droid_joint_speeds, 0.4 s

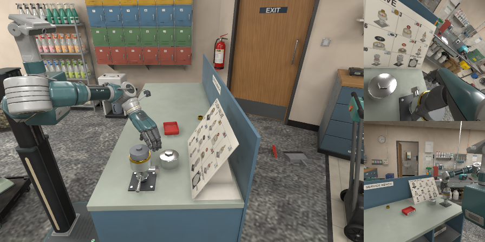R joints 122 43 -123 110 71 -81 105, 563 -195 181, 1 -1 -100, 78 -63 1, 89, tips 15 -5 125, 21 99 126, 4 100 125, -13 101 121, -28 100 104. Torso joints 692. Base. Camera 701 -906 648, -1 89 -46, 100 0 -1

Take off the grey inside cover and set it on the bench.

[0.27, 0.36, -0.02, 0.27, 0.05, -0.14, -0.16, 0.25, 0.000, 0.031, 0.006, 0.000, -0.018, 0.002, 0.000, -0.009, 0.000, 0.000, 0.000, 0.000, 0.000, 0.000, 0.000, 0.002, 0.000, 0.000, 0.000]
